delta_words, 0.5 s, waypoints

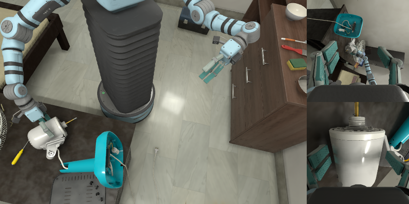R -412 896 319, 32 88 -34, 53 -47 -71, 117. L 246 568 439, -71 38 -60, -28 -93 -26, 88. Camera 966, 7 88 48, 100 -9 0

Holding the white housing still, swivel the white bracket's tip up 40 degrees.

R right 35 up 67 away 16 tipaway 10 cw 5 tipleft 31 L right 0
